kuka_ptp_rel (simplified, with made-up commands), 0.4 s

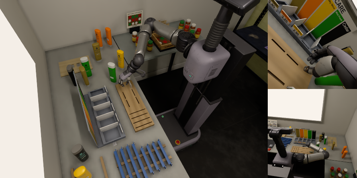R joints 87 75 75 129 -138 -58 71, 454 -189 83, 2 1 -100, 100 0 2, 14, tips 12 26 105, 20 53 105, 6 53 105, -8 34 55. Torso joints 808. Base. Camera 677 472 955, -24 -55 -80, -92 39 1

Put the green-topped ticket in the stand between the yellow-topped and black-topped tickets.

PTP_REL {A1 -2.08, A2 6.35, A3 -3.68, A4 1.87, A5 -4.47, A6 4.53, A7 -0.90}
GRIP(13.7)
